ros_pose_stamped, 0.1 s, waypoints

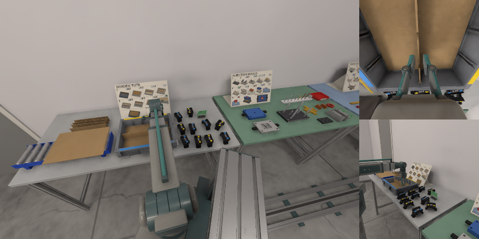R 335 -471 66, 0 -1 -100, 50 -87 0, 19. Base. Camera -19 93 799, 23 -67 -70, -95 -32 0
pose: {position: {x: 0.3350, y: -0.4706, z: 0.0658}, orientation: {x: 0.966, y: 0.258, z: -0.002, w: 0.003}}
gripper: {position: 0.0190}
base: {forward: 0.0000, left: 0.0000, turn_left: 0.000}

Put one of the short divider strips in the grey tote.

pose: {position: {x: 0.3525, y: -0.4656, z: 0.1029}, orientation: {x: 0.966, y: 0.258, z: -0.002, w: 0.003}}
base: {forward: -0.0003, left: -0.0001, turn_left: 0.000}
